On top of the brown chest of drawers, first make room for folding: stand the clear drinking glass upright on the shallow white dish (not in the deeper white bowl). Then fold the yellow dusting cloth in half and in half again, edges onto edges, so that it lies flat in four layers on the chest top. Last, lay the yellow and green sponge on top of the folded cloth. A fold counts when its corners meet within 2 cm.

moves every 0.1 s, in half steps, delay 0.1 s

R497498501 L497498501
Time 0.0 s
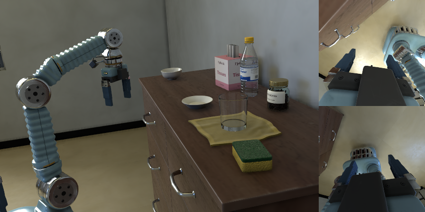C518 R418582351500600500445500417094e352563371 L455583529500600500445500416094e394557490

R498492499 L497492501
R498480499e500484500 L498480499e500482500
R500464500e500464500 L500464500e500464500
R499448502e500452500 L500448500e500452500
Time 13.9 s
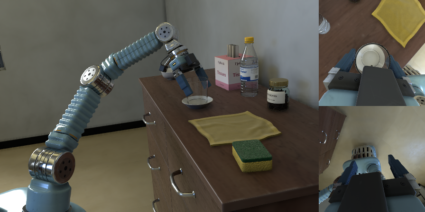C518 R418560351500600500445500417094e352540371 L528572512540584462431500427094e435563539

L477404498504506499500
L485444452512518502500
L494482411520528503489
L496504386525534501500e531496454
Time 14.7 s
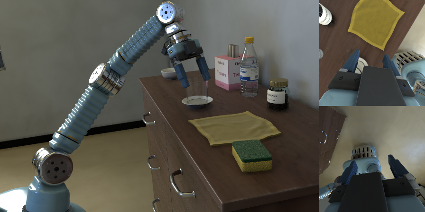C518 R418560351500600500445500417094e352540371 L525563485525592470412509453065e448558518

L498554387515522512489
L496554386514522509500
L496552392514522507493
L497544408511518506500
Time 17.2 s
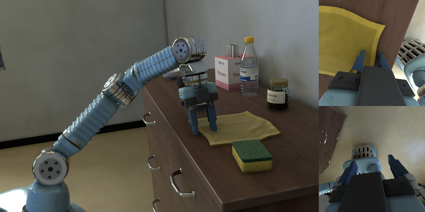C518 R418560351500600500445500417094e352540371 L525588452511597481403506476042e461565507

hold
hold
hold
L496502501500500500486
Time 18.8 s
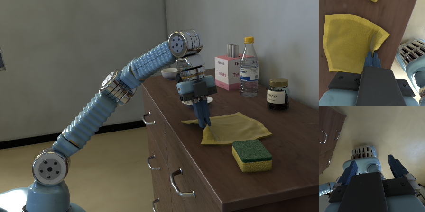C518 R418560351500600500445500417094e352540371 L526582452518597482404514477005e459562504

L577466517507500475500
L581490518507500475500
L577510517506500477500e521524488
L560528515504500484500
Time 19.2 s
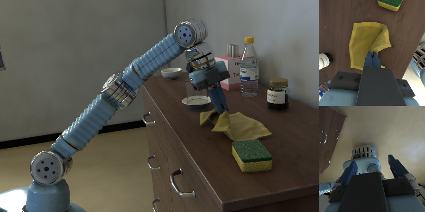C518 R419560351500600500445500417094e352540371 L540575455533593486407529478005e462563496

L541538510
L520526505
hold
hold
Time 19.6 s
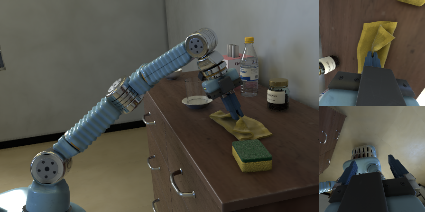C518 R419560351500600500445500417094e352540371 L550581458539591488409536479005e465567497

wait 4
L498496499
hold
hold
L506504502
L514512503500500500511
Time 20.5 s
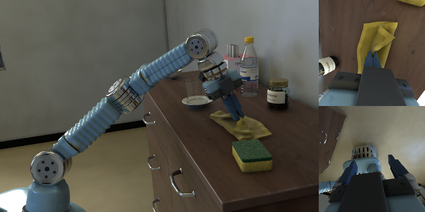C518 R419560351500600500445500417094e352540371 L550582458539591488409536479005e466567497

L512510502
hold
L497496501
hold
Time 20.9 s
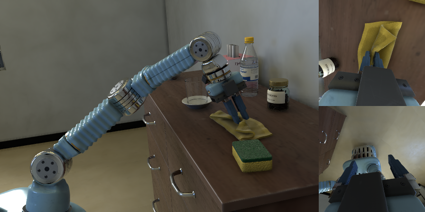C518 R419560351500600500445500417094e352540371 L552584458539591488409536479016e467569496

hold
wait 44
L500494500499500497515
L514486503499500496500
L527474508499500491517
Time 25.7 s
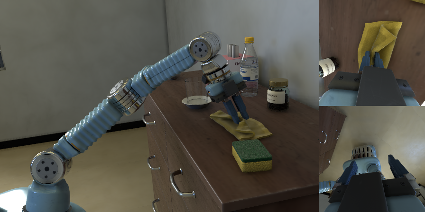C518 R419560351500600500445500417094e352540371 L552584458539591488409536479024e467569496

L537468509497500484500
L536462511497500478500
L529460508497500478500
L518460504497500480500
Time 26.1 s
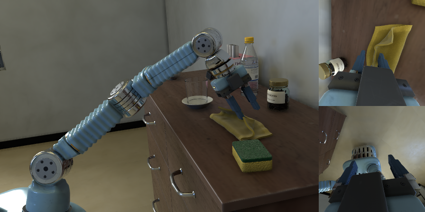C518 R419560351500600500445500417094e352540371 L559578460547587486413544478041e467569492

L508472501497500486500
hold
hold
L497496501
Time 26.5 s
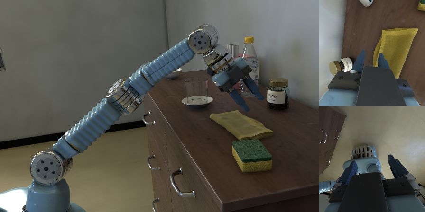C518 R418560351500600500445500417094e352540371 L561573460555582485417552477041e466567494

hold
hold
L497498484491478497500
L497500471480456495500
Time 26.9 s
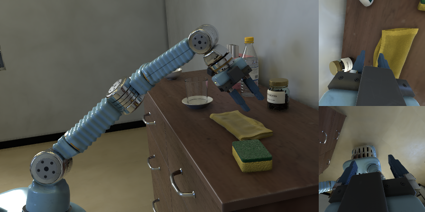C518 R419560351500600500445500417094e352540371 L561573460556582485418552476041e466567495

L494500462477446494500
L494500464475446493500e496496492
L494502464475444493500e499498485
L495502466473444492500e502498475
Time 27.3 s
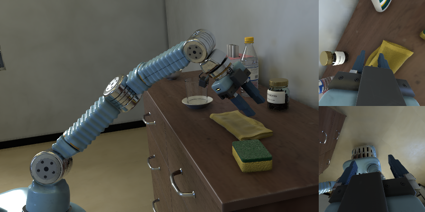C518 R418560351500600500444500417094e352540371 L561574454562578493432549445041e464565495

L494500464475446493500e504498465
L494500464475444493500
L494502464475444493500
L493504466475446493500
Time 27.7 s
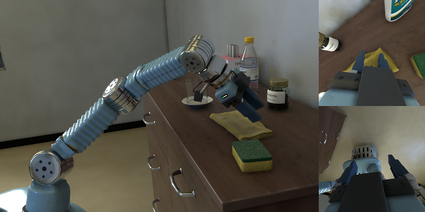C518 R418560351500600500445500417094e352540371 L560575446567574506466538414041e464565489

L491502465475446493500
L491502465473444492500
L491502465475444493500
L492504468477448494500
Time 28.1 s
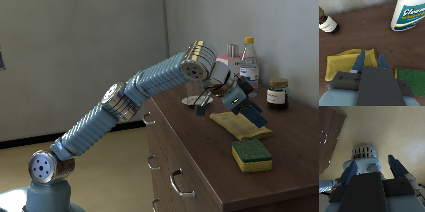C518 R418560351500600500445500417094e352540371 L560576440566573517498524403041e465567477

L494502476484466496500
hold
hold
hold
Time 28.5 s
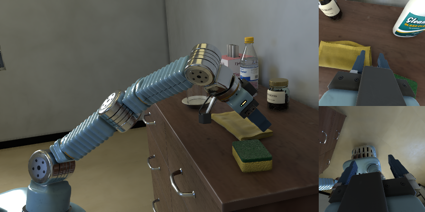C518 R418560350500600500445500417094e352540371 L559577435563574524523512403041e465570464

L497498501
hold
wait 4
L499496504
hold
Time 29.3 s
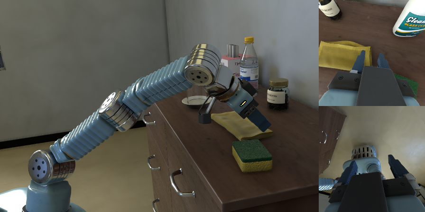C518 R418560351500600500444500417094e352540371 L559577435563574524523513403041e465570465

hold
hold
L501520504501498496503
L501542509501496492500
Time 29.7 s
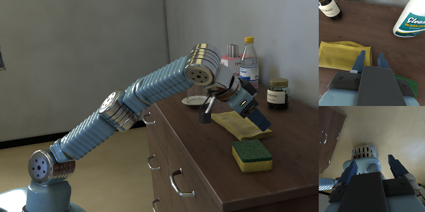C518 R418560351500600500445500417094e352540371 L559577436563574524523513403041e465570465

L499548510e514500562
L496536505
L497520501
hold
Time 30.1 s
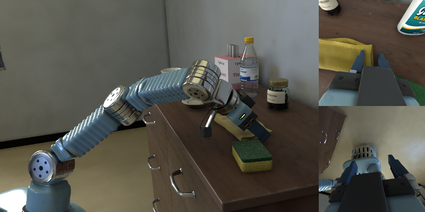C518 R418560351500600500445500417094e352540371 L559585437565571526525512404044e467569475

hold
L497504501501500503485
L499504504501500503471
L497502508
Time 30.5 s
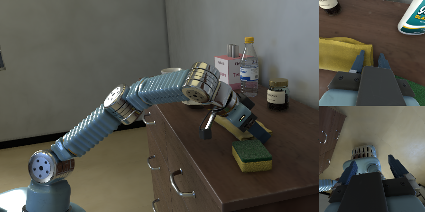C518 R418560350500600500445500417094e352540371 L559586437566571525525511404040e467569476

L498502506501502503490
L499504504501502503493
L498502506499500502493
L499502504499500502494
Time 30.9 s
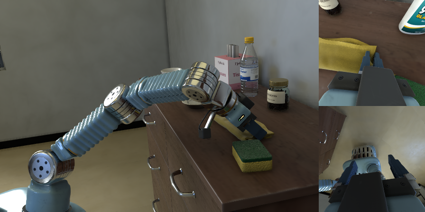C518 R418560350500600500445500417094e352540371 L559586438566571526524513404012e467569477

L499500504
L497482509497500501500
L495460520494500500500
L490440535492500497500
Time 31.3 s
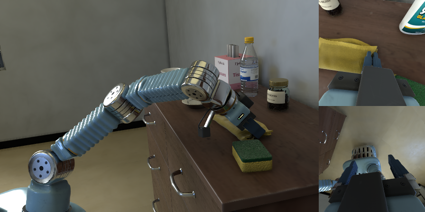C518 R418560350500600500445500417094e352540371 L559585438565571526524512404007e467568478

L486432550492500497500
L481438565492498497500
L479454575492500499490
L479470584492500499500e471474581
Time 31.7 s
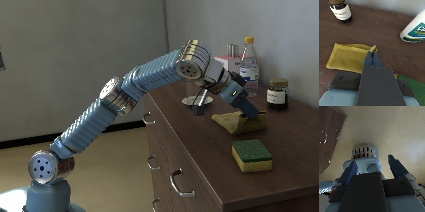C518 R418560351500600500445500417094e352540371 L556573448566571522525507403006e463563484

L478484586492500499500
L478504586494500500500
L477520581496500499500
L480534567
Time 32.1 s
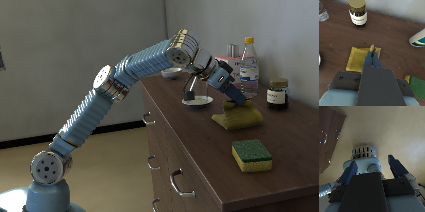C518 R418560351500600500445500417094e352540371 L552570464567572518525501403006e455557501

L485538548
L491526526
L494508511497500501500
hold
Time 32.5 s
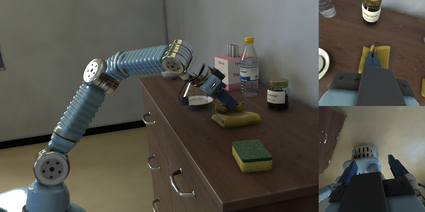C518 R418560351500600500445500417094e352540371 L549578475567572518525501403005e446553510

L498496499
hold
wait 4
L499496497
hold
